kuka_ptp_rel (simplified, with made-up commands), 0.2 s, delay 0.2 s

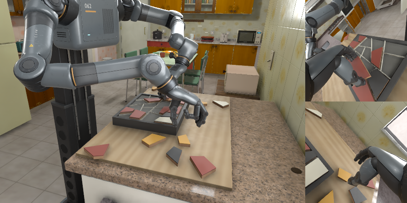R joints 25 40 -35 102 39 -57 12, 617 -142 95, 6 4 -100, 85 52 7, 60, tips 16 8 124, 27 85 125, 6 85 125, -13 40 66. L joints 55 65 -72 118 101 -48 -47, 440 76 96, -2 -2 -100, 16 99 -2, 73, tips 17 -1 124, 28 -93 124, 6 -90 125, -14 -42 57. Torso joints 882. Base. Camera 846 -752 414, -47 80 -36, 86 51 2

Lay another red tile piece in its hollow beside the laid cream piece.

R: PTP_REL {A1 6.30, A2 -1.19, A3 -0.48, A4 -12.82, A5 11.17, A6 -0.11, A7 -14.89}
R: GRIP(60.2)
L: PTP_REL {A1 1.30, A2 -7.23, A3 -1.89, A4 -2.13, A5 -9.69, A6 1.48, A7 12.87}
L: GRIP(58.6)
